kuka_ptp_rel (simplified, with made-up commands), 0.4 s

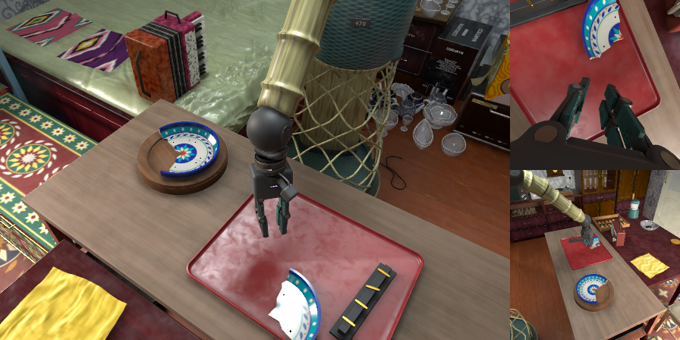R joints 128 -14 -12 88 42 -34 129, 893 -166 120, 23 10 -97, 38 -93 0, 28. Torso joints 611. Camera 1400 -120 829, -67 -12 -73, -18 98 1

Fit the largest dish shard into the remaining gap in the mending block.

PTP_REL {A1 -6.97, A2 -1.19, A3 0.92, A4 -16.39, A5 -14.84, A6 -13.98, A7 3.78}
